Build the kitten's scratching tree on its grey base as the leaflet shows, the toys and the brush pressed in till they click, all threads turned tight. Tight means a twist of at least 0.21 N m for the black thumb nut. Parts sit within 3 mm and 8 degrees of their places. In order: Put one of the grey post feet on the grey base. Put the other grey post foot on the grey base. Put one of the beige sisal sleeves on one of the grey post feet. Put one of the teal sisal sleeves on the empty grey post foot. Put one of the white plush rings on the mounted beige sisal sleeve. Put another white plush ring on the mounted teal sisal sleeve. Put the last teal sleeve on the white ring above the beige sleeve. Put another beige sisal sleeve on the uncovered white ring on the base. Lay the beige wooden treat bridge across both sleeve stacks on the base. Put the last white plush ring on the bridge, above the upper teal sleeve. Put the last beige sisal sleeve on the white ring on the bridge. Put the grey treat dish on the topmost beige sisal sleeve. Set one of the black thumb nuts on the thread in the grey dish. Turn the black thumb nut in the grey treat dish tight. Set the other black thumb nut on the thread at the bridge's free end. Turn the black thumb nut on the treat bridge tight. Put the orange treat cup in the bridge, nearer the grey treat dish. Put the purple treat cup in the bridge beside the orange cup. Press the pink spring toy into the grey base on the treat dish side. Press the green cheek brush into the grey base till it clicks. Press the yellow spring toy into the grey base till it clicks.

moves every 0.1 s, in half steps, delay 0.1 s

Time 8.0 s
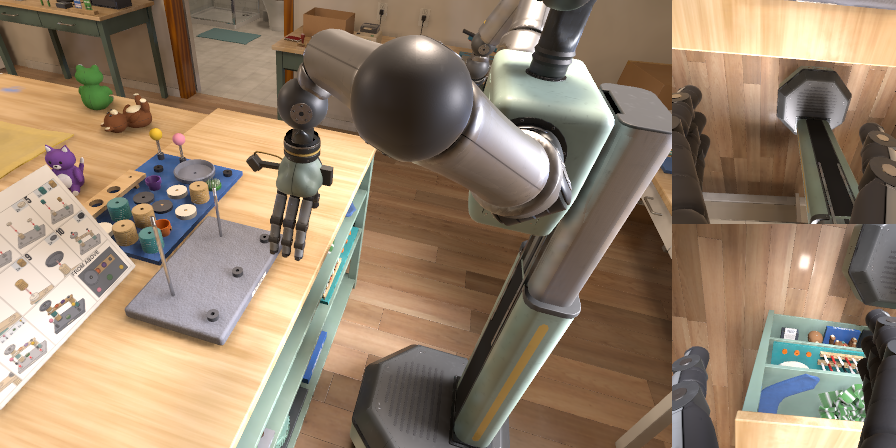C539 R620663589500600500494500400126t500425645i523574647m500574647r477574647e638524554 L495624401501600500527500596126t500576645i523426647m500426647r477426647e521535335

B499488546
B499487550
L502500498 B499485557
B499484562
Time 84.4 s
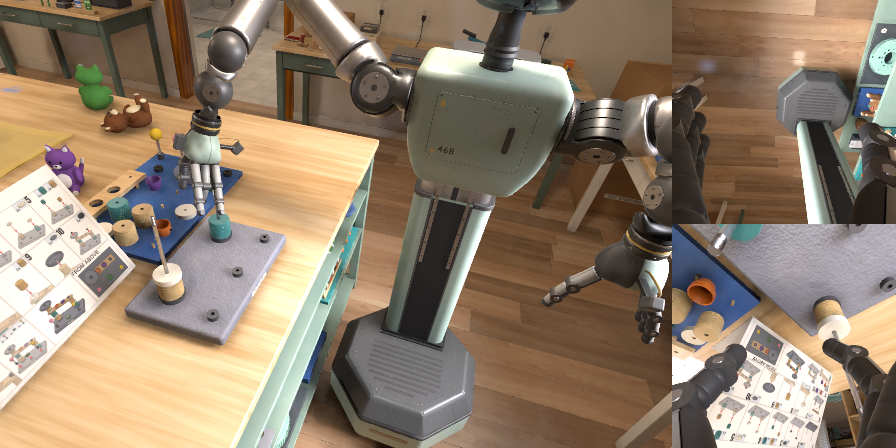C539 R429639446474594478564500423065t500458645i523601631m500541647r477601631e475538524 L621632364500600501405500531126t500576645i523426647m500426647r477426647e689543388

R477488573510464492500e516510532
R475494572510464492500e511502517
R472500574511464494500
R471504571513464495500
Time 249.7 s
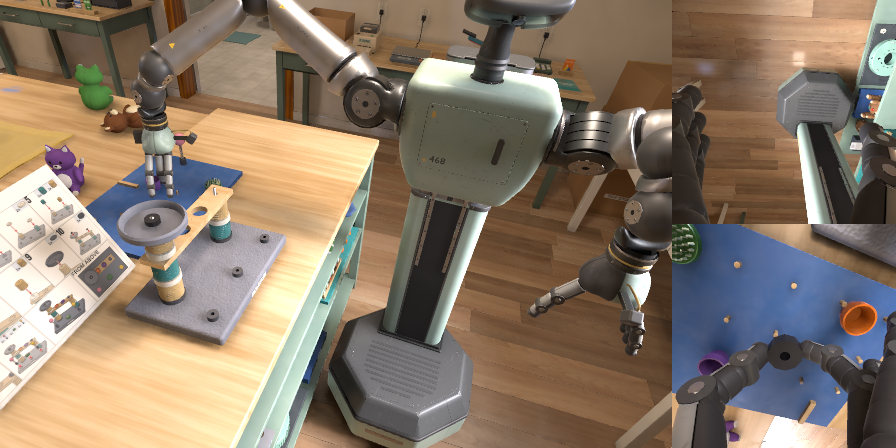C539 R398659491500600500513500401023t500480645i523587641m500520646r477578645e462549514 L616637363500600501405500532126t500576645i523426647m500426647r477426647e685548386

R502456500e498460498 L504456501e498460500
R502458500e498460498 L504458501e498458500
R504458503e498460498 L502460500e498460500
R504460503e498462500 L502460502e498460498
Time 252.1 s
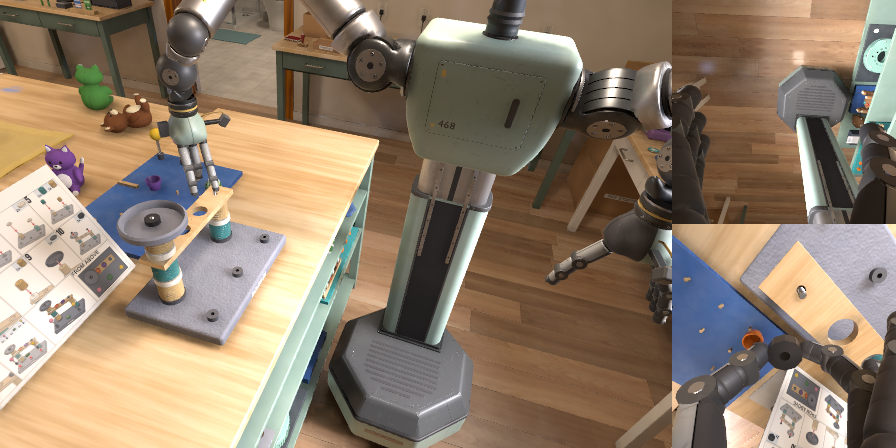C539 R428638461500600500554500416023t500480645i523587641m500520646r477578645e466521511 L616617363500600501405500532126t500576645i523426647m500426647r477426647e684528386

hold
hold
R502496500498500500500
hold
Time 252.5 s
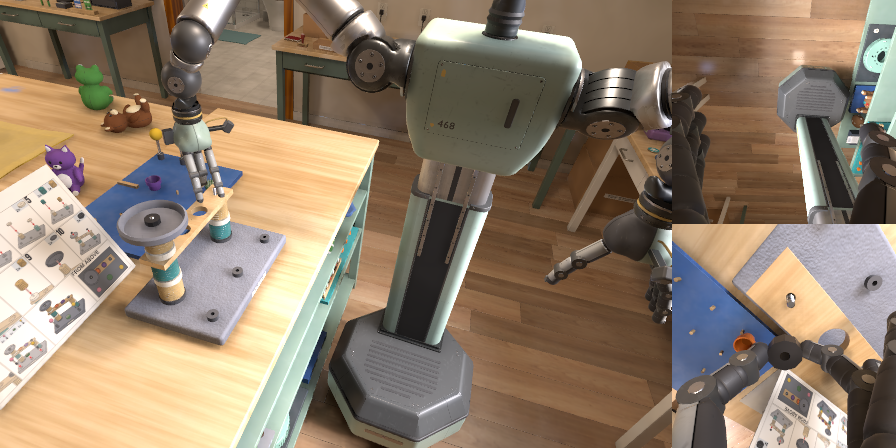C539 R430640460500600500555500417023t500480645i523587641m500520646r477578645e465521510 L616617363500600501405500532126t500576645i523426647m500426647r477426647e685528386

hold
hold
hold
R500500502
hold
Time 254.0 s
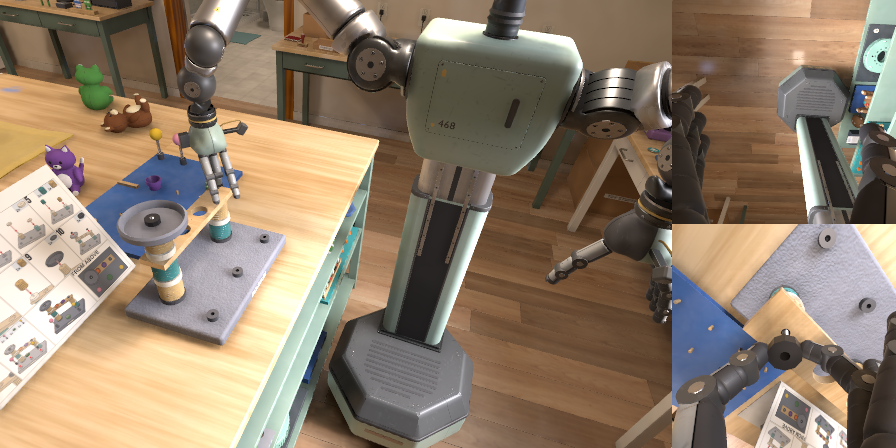C539 R438643463502600501555500417023t500480645i523587641m500520646r477578645e466522512 L616617363500600501405500532126t500576645i523426647m500426647r477426647e685528386

R502510500
hold
hold
hold
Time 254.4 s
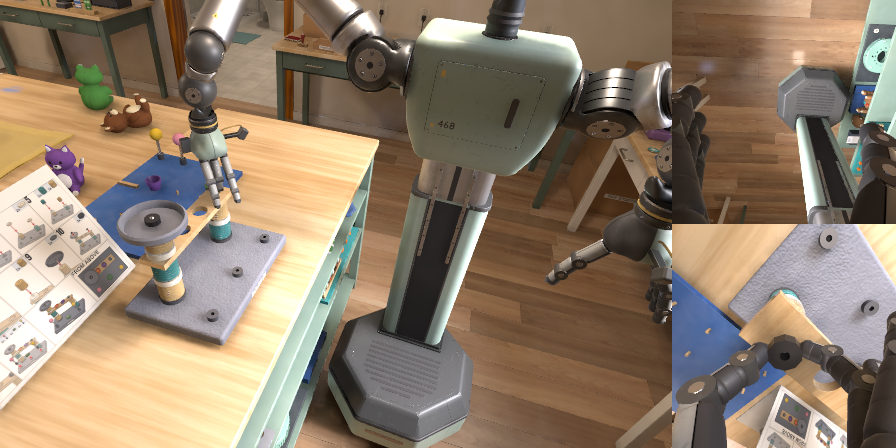C539 R438645463502600501555500417023t500480645i523587641m500520646r477578645e465523512 L616617363500600501405500532126t500576645i523426647m500426647r477426647e685528386

R502498502500456500500
R502500502498412500500
R502500500498398500500e506480479
R504500501498394500500
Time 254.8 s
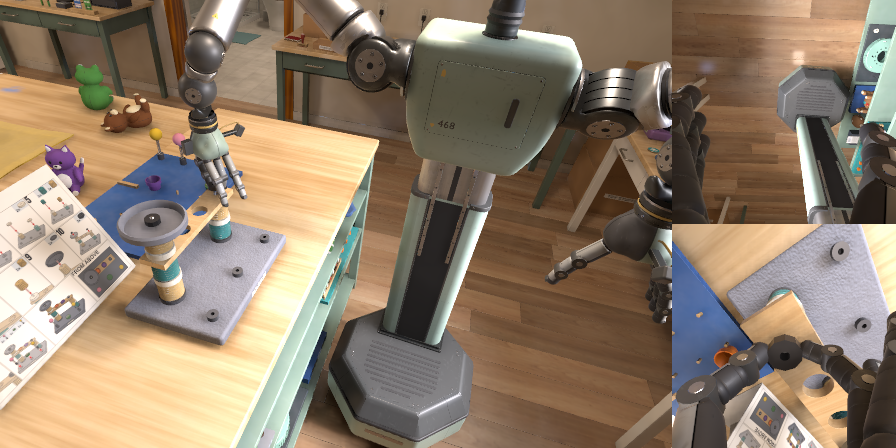C539 R438645463502600501578499438023t500480645i523587641m500520646r477578645e465522511 L616617363500600501405500532126t500576645i523426647m500426647r477426647e685528386

R504500501498392500500
R504500501496396499500
R504500503496394499500e507484475
R504500503498394500500e500496490
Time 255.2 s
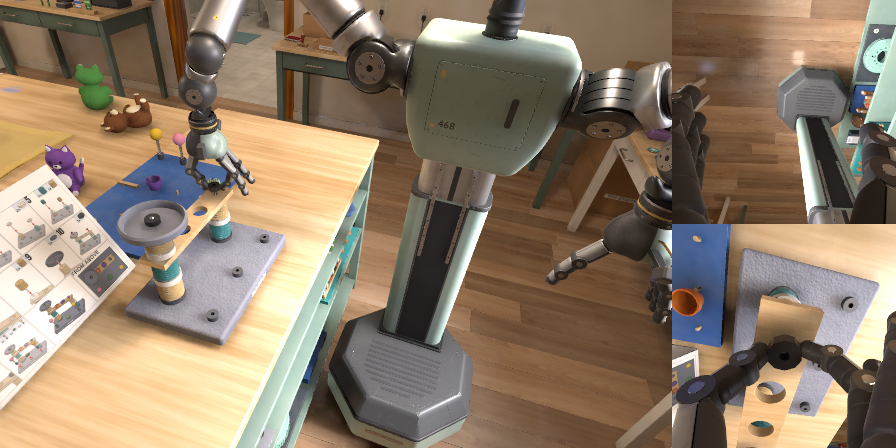C539 R438646463502600501599498512023t500479645i523587641m500520646r477578645e467518506 L616617363500600501405500532126t500576645i523426647m500426647r477426647e685528386

R506500501498394500500
R505500503498394500500
R505500503498394500500e496504501
R505502503498394500500
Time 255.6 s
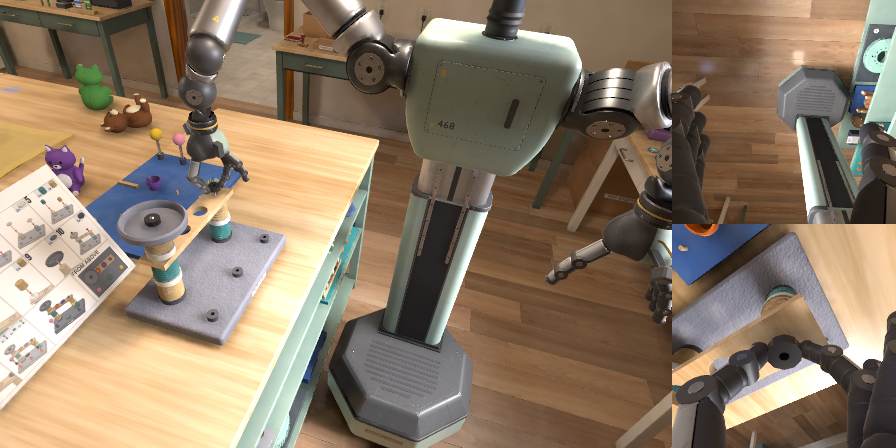C539 R437646463502600501561498579023t500479645i523587641m500520646r477578645e467516503 L616617363500600501405500532126t500576645i523426647m500426647r477426647e685528386

R505502503498394500500
R505500503498394500500e498504500
R505500503498394500500
R505502503498396500500e496502497
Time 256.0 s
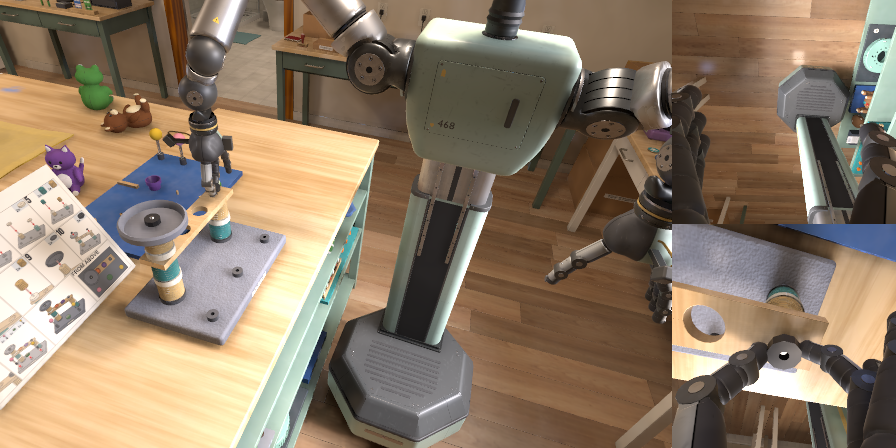C539 R437647462502600501486499599023t500479645i523587641m500520646r477578645e467517503 L616617363500600501405500532126t500576645i523426647m500426647r477426647e685528386

R505502505498396500500e493508503
R505502505498394498500
R505500505500396500500
R505500505500408500500
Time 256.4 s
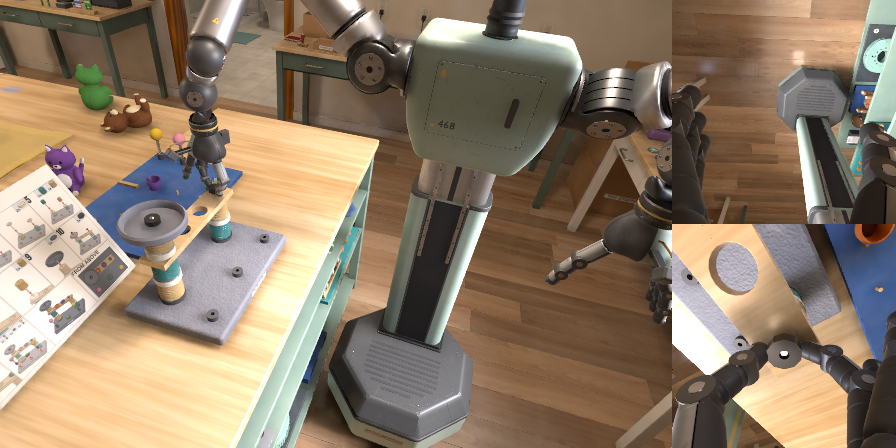C539 R437647462502600501421501561023t500479645i523587641m500520646r477578645e467517503 L616617363500600501405500532126t500576645i523426647m500426647r477426647e685528386

R504500501498482500500
R502498498500558500500
R500498498502598500500
R500498498502606500500
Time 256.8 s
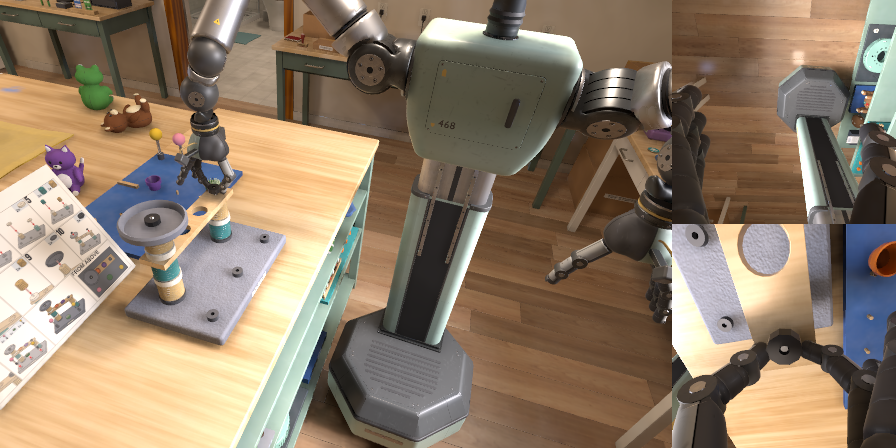C539 R438647463502600501411501546022t500480645i523587641m500520646r477578645e467516502 L616617363500600501405500532126t500576645i523426647m500426647r477426647e684528386

R498498498502608502500
R498498500502606502500
R498498502502608502500
R496498501502608502500
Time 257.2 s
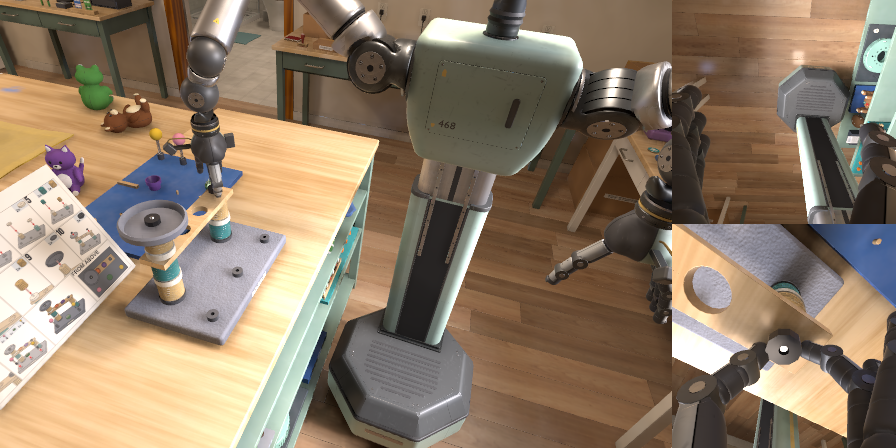C539 R439647463502600501469499595022t500480645i523587641m500520646r477578645e465520507 L617617363500600501405500532126t500576645i523426647m500426647r477426647e685528386

R495498503502608502500
R497498505502610500500
R497498505502608500500
R496498507504608501500
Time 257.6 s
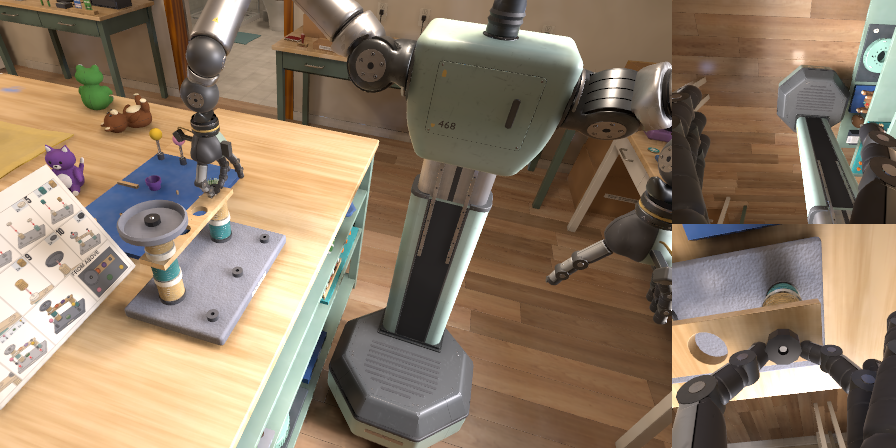C539 R439647462502600501545498589022t500479645i523587641m500519646r477578645e464524512 L617617362500600501405500532126t500576645i523426647m500426647r477426647e685528386

R498498508504610501500
R498498510504608501500
R500498510504606501500
R502498511504608501500
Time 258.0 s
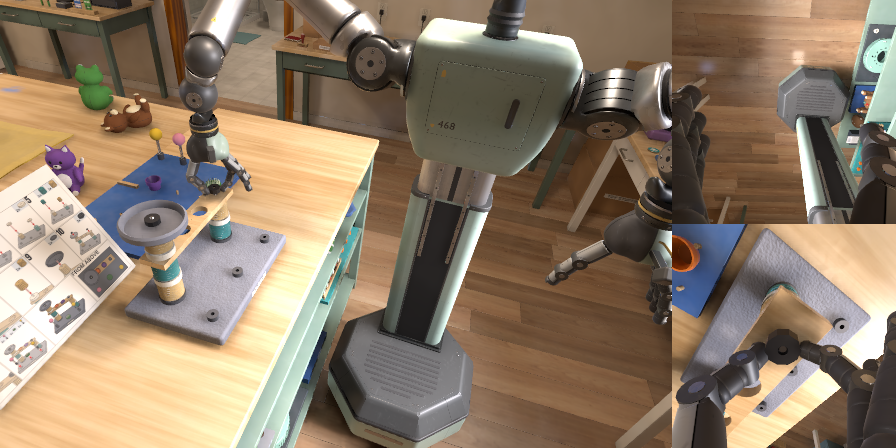C539 R438647461502600500595498532022t500479645i523587641m500519646r477578645e463529516 L616617362500600501405500532126t500576645i523426647m500426647r477426647e685528386

R503498513504608501500
R504498511504608499500
R506498511504608499500
R508498512504608501500
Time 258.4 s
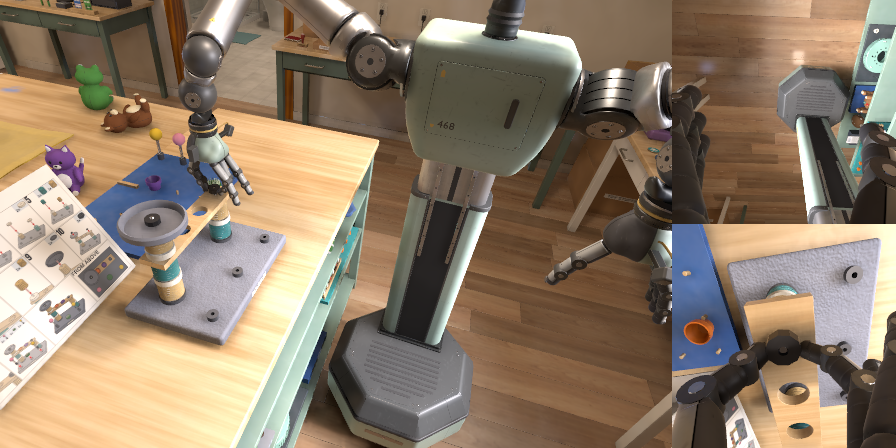C539 R437647461502600501590499456022t500479645i523587641m500519646r477578645e461533519 L616617362500600501405500532126t500576645i523426647m500426647r477426647e685528386

R510498510502608500500
R510498510502606498500
R511498508502608498500
R511498506504608499500
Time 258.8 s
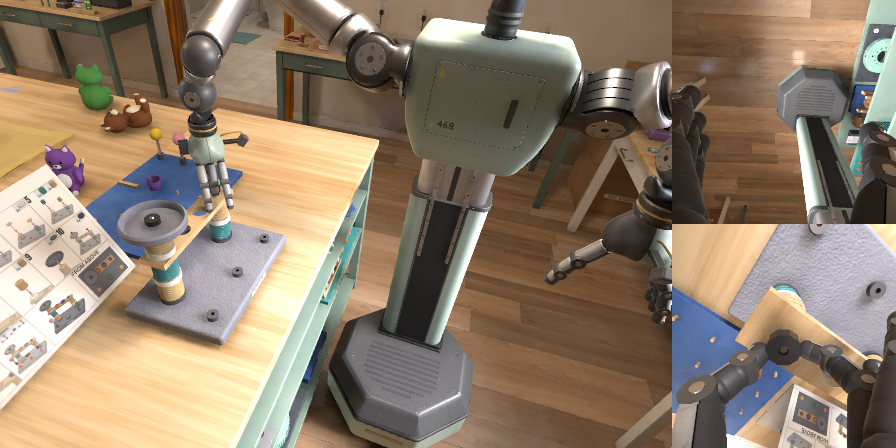C539 R437648462501600500533500405022t500480645i523587641m500520646r477578645e461536521 L616617363500600501405500532126t500576645i523426647m500426647r477426647e685528386

R513498505502606498500
R511496504502606498500
R512496502502608498500
R512498501502606500500
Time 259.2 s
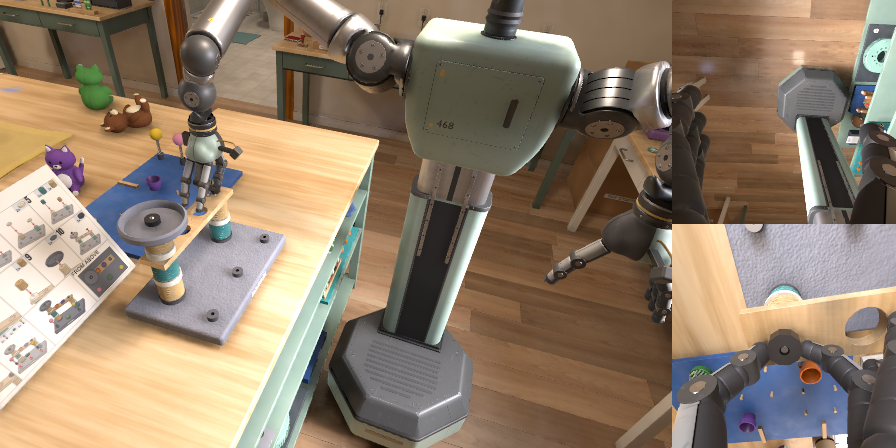C539 R437648463502600501456502410022t500480645i523587641m500520646r477578645e460539523 L616617363500600501405500532126t500576645i523426647m500426647r477426647e685528386

R510498500502608500500
R509496498502600500500
R507496497500562500500
hold
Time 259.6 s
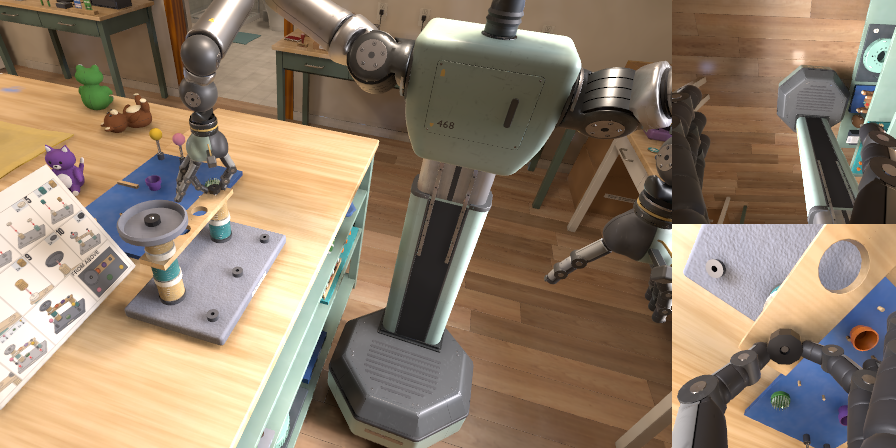C539 R437648464502600502406502466022t500481645i523587641m500520646r477578645e459542524 L616617363500600501405500532126t500576645i523426647m500426647r477426647e685528386

hold
R505496497500502500500
hold
hold
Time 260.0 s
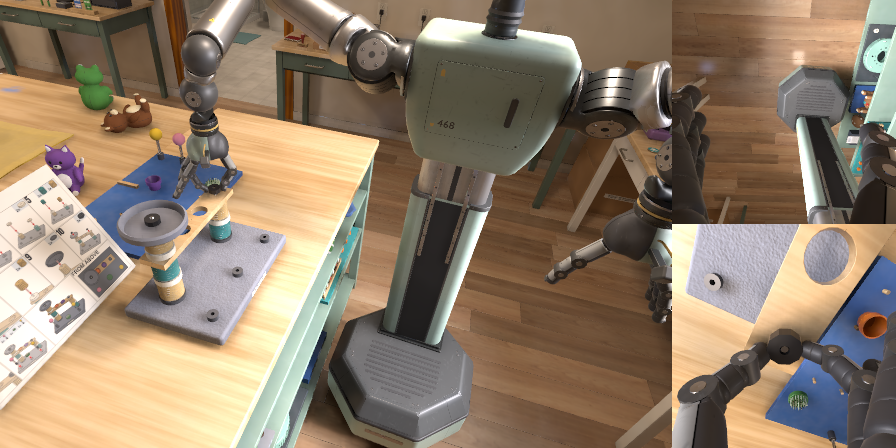C539 R437648464501600501403502475022t500481645i523587641m500520646r477578645e459543525 L616617363500600501405500532126t500576645i523426647m500426647r477426647e685528386

R505496495498504500500t500507497m500488496
R505496495498506500500t500502499m500496499
Rt500499500m500501500
R505496497500504500500
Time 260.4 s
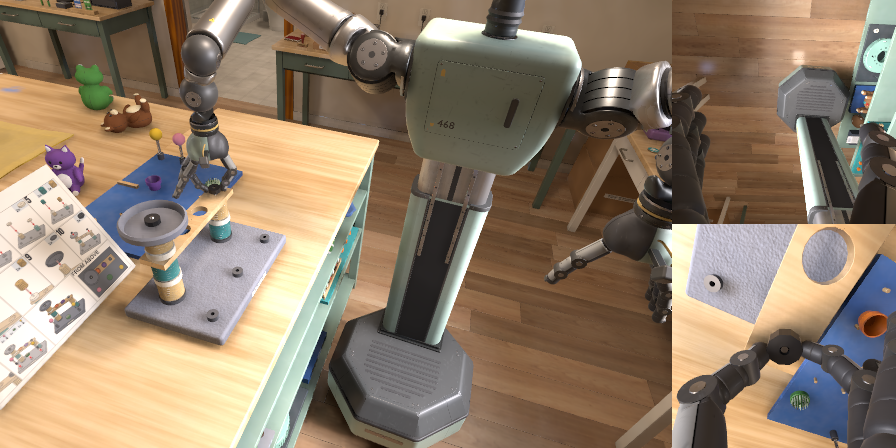C539 R437648464501600501403502477023t500480645i523587641m500521646r477578645e460543525 L616617363500600501405500532126t500576645i523426647m500426647r477426647e685528386

R505498497500500500500t500499500
R504498499500490500500m500500499
R502498500498456500500t500497500m500502500
R502498502498418500500t500492500i500505497m500505500r500508496
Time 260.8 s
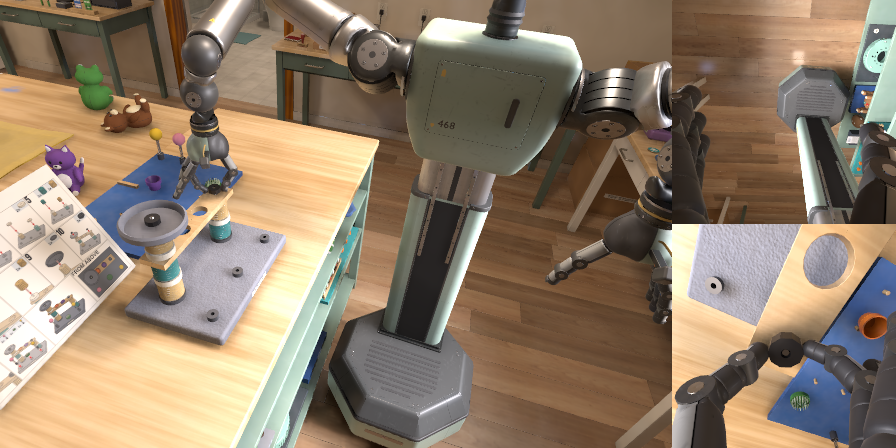C539 R438647463502600501403502474028t500478645i523587641m500523646r477578645e459543524 L616617363500600501405500532126t500576645i523426647m500426647r477426647e685528386

R502498502498400500500i500508494r500514493
R504498501498396500500t500495499m500503500r500514492
R502498502498396500500i500508494m500500501r500513491
R502496502498396500500i500509493r500512491
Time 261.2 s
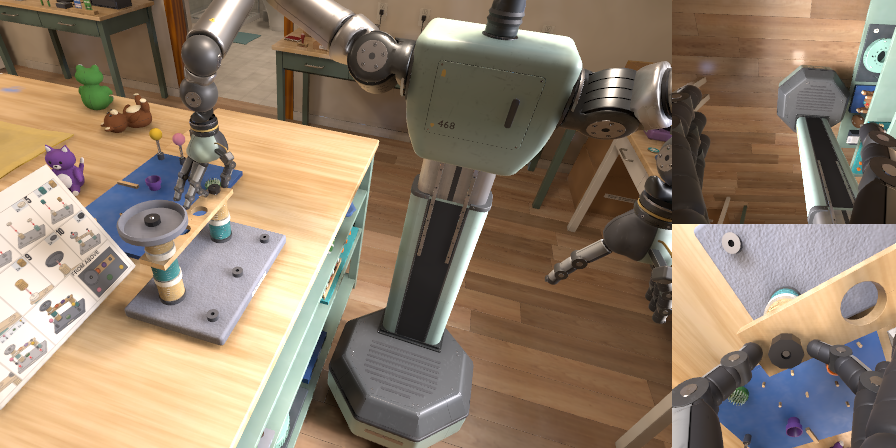C539 R438648463502600501442502419038t500472645i523593637m500528646r477589639e460540523 L616617363500600501405500532126t500576645i523426647m500426647r477426647e685528386

R502496502498396500500i500507494m500499500
R504498501498398500500i500504496
R504498501498394500500t500501501i500502498r500503497
R502498502498394500500i500504496e503480484
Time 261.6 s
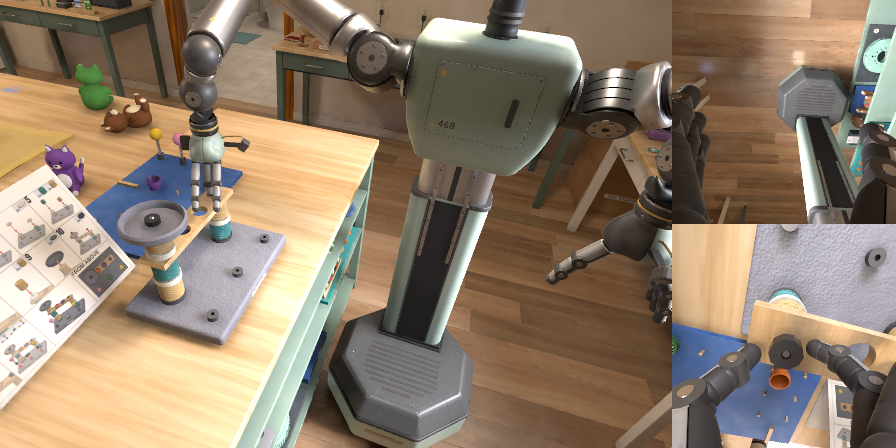C539 R438647463502600501515501401038t500471644i523600632m500527647r477601631e461537522 L616617363500600501405500532126t500576645i523426647m500426647r477426647e684528386

R502498500498394500500i500504496
R502498500498396500500
R502498502498394500500i500504496
R502498502498396502500i500504496
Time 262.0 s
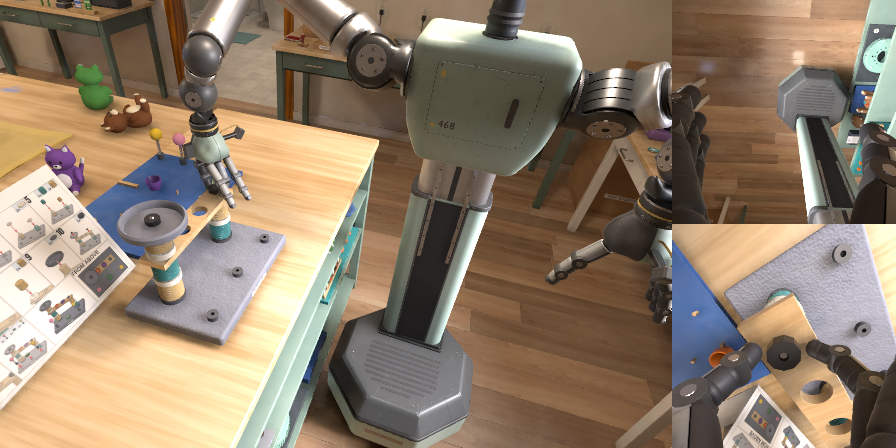C539 R438647463502600501581499441037t500472645i523599632m500526646r477602629e461533519 L616617363500600501405500532126t500576645i523426647m500426647r477426647e685528386

R504498503498396500500
R504498501498394500500
R502498500498396500500
R502498502498396500500
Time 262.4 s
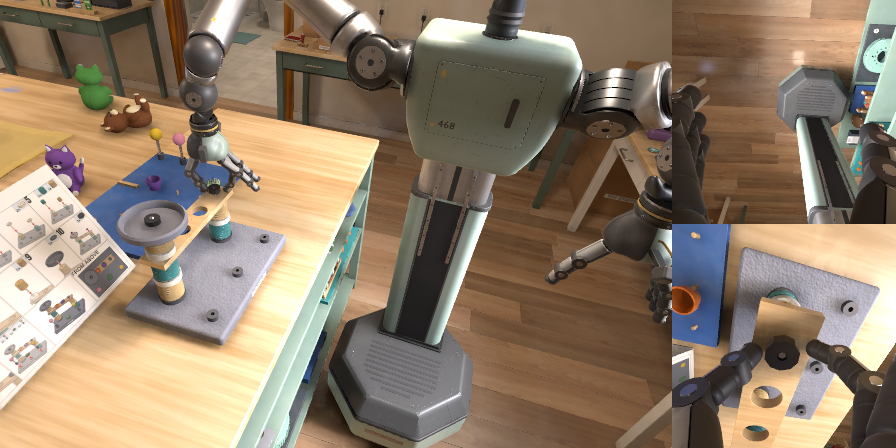C539 R438647463502600502599498515037t500472645i523599632m500526646r477602629e462529516 L616617363500600501405500532126t500576645i523426647m500426647r477426647e685528386

R502498502496396499500
R502496502496394499500
R502496502498394500500
R504498501498396500500e505478475
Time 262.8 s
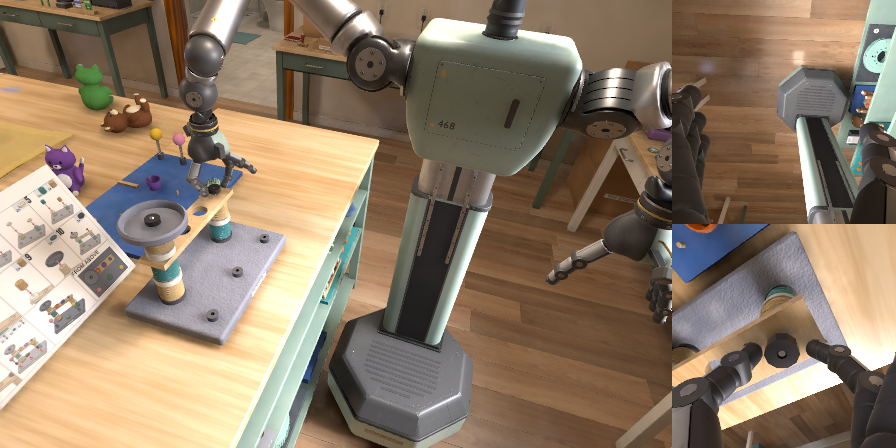C539 R438647463502600501559498581037t500472645i523599632m500526646r477602629e464526513 L616617363500600501405500532126t500576645i523426647m500426647r477426647e685528386

R504498501498396500500
R502498500498396500500
R502498502498394500500
R502498502496394499500
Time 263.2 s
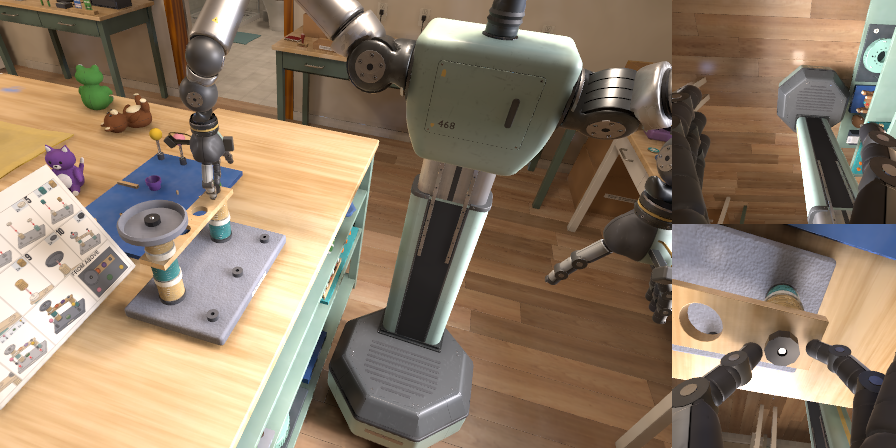C539 R438647463502600502486499599037t500472645i523599632m500526646r477602629e465521508 L616617363500600501405500532126t500576645i523426647m500426647r477426647e684528386

R502498502496394499500
R502498502498396500500
R504498503498398500500
R502496500498404500500
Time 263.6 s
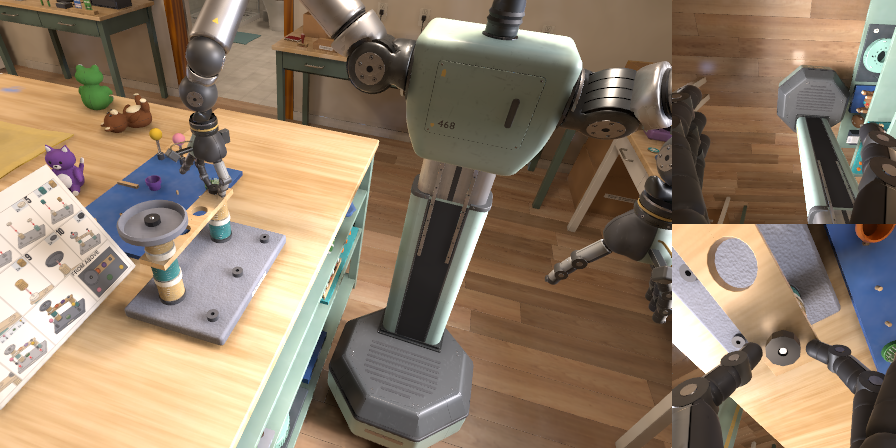C539 R438647463502600501420501560037t500472645i523599632m500526646r477602629e466518504 L616617363500600501405500532126t500576645i523426647m500426647r477426647e685528386

R502498500498438500500
hold
R502498502500496500500
hold
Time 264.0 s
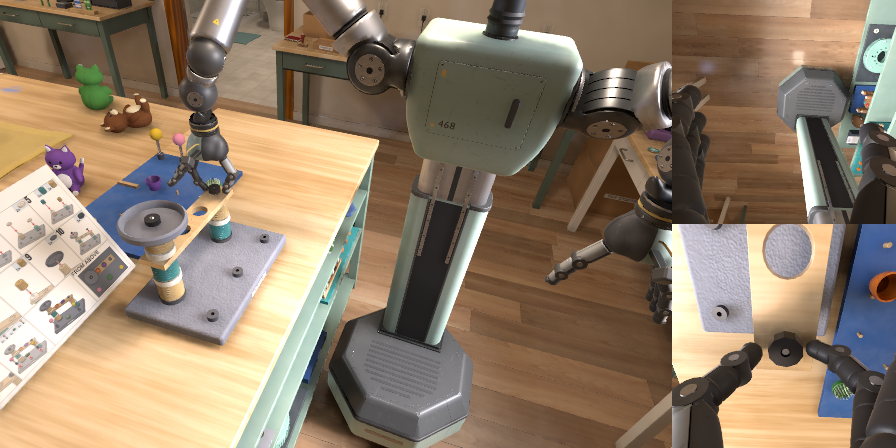C539 R438647463502600501402502517037t500472645i523599632m500526646r477602629e467516501 L616617363500600501405500532126t500576645i523426647m500426647r477426647e685528386

hold
R502498502500504500500t500503499i500503497m500499500
R502498502500506500500t500506499m500495500
R502498500500506502500t500506500
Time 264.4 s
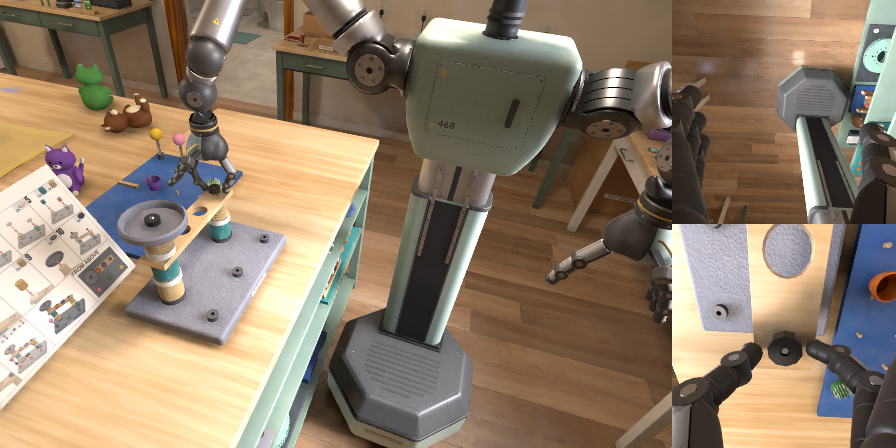C539 R438647463502600501402502518036t500472645i523599632m500526646r477602629e467516501 L616617363500600501405500532126t500576645i523426647m500426647r477426647e685528386

R500496500500506502500t500505500m500495500
R500496500500506500500t500505500m500495500
R502498502500514500500t500505500m500495500
R502498502500548500500t500501500m500499500
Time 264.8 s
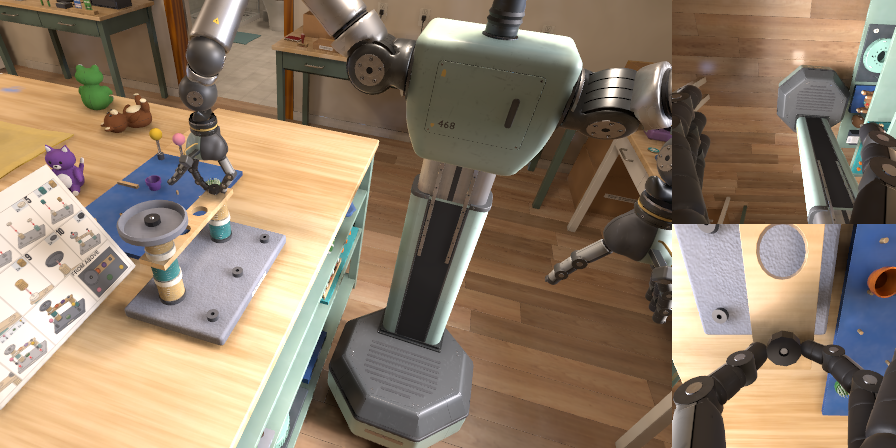C539 R437647463502600501402502522026t500478645i523599633m500521647r477602629e467516501 L616617363500600501405500532126t500576645i523426647m500426647r477426647e685528386

R502498502502582500500t500504498i500503497m500494498r500500501
R500498502502598500500t500508497i500500499m500488496r500498502
R500498500502604500500t500512496i500497503m500484494r500494505
R500498500502604502500i500495504r500494505e493514515
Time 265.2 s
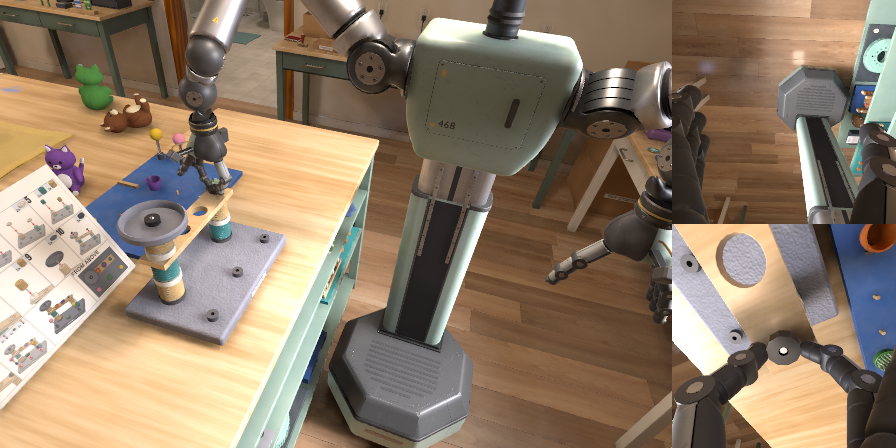C539 R438647463502600501426501567024t500478645i523597634m500520646r477603629e466518505 L616617363500600501405500532126t500576645i523426647m500426647r477426647e685528386

R500498500502604502500t500512496i500495503m500485494r500494505
R500498502502604500500i500495503r500494505
R500498502502602500500i500496503r500493505
R500498502502604500500i500493504r500493504 L502498502
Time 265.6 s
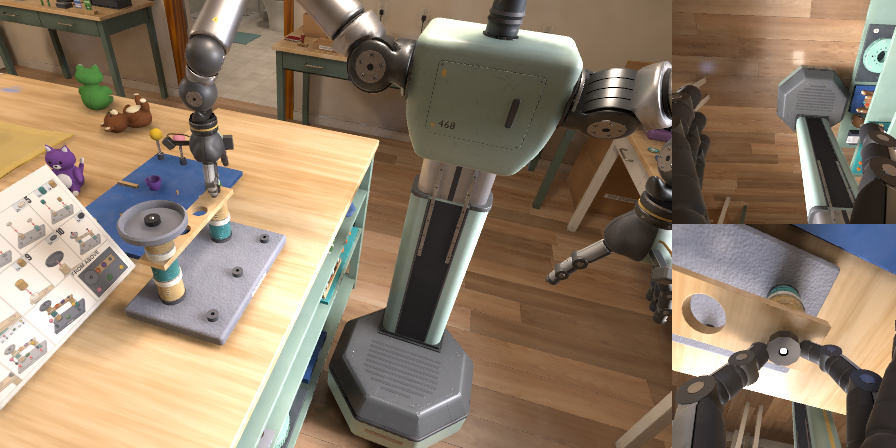C539 R438647463502600501494499600023t500479645i523591638m500519646r477595635e465522509 L616617363500600501405500532126t500576645i523426647m500426647r477426647e685528386

R500498502502602502500r500493504
R499498504504604501500i500497502m500484494r500493504
R499498504504604501500i500497502r500493504
R501498504502606500500i500497502r500493504
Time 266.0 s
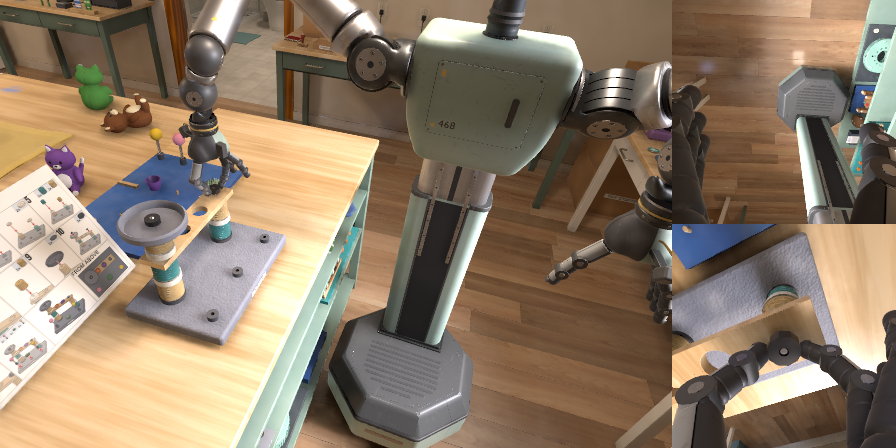C539 R438647462502600501565498576023t500479645i523585642m500519646r477587640e463526513 L616617363500600501405500532126t500576645i523426647m500426647r477426647e685528386

R501498504502604500500i500499500r500493504
R501498504502602500500
R501498504504602501500i500500499
R501498504504602501500i500497501
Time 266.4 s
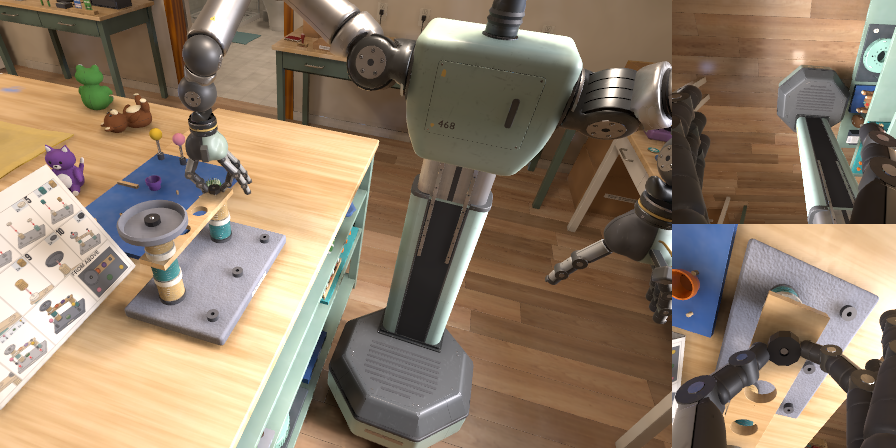C539 R437647462502600501600498508023t500479645i523583643m500520646r477579645e462530517 L616617363500600501405500532126t500576645i523426647m500426647r477426647e685528386

R503498505502604500500
R503498505502604500500i500495502
R503498505502604500500
R503498505502602500500
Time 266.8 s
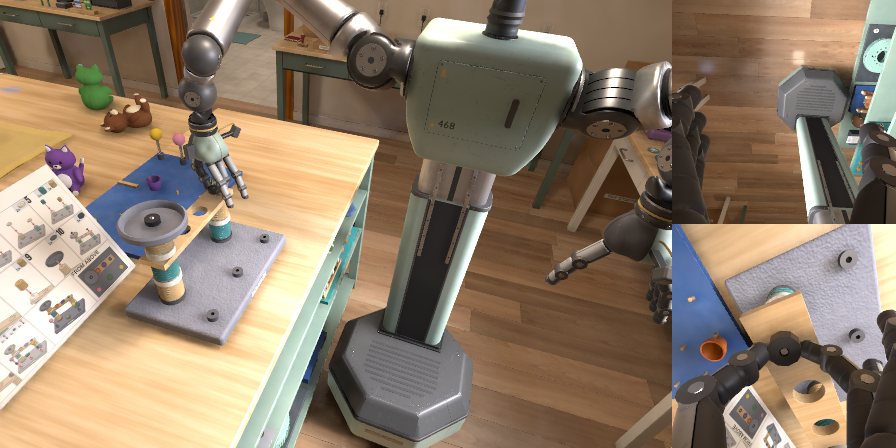C539 R437647462502600501577499436023t500479645i523580644m500520646r477578645e461534520 L616617363500600501405500532126t500576645i523426647m500426647r477426647e685528386

R504498503502604500500
R504498503502604500500
R504498503502604500500
R504498503502602500500
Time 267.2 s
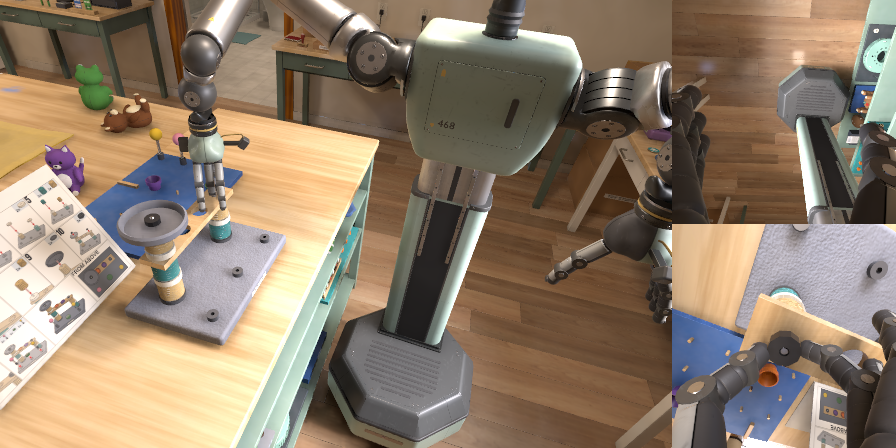C539 R437647462502600501510501401023t500480645i523578645m500520646r477578645e460538522 L616617363500600501405500532126t500576645i523426647m500426647r477426647e685528386

R504498503502602500500
R504498501502602500500
R504498501502604500500
R504498501502604500500
